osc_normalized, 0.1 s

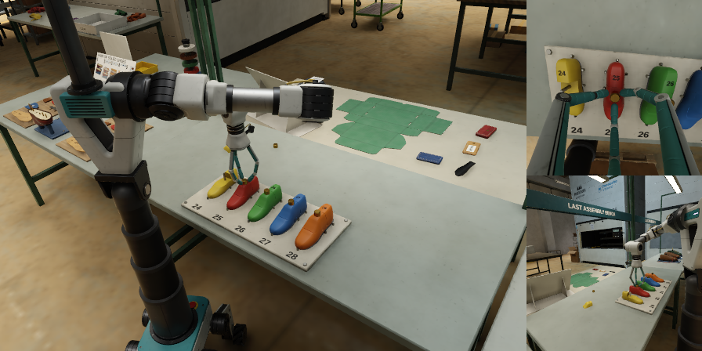R 268 -304 89, 0 0 -100, -82 -58 0, 25, tips 0 -19 199, 17 10 200, -16 10 199. Base. Camera -930 -678 954, 80 20 -57, 18 -98 -10

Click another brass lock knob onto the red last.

[-0.001, -0.003, 0.013, 0.000, 0.000, 0.000, 0.71, 0.000, 0.000, 0.000, 0.000, 0.000, 0.000, 0.000, 0.000, 0.000, 0.000, 0.000, 0.000]
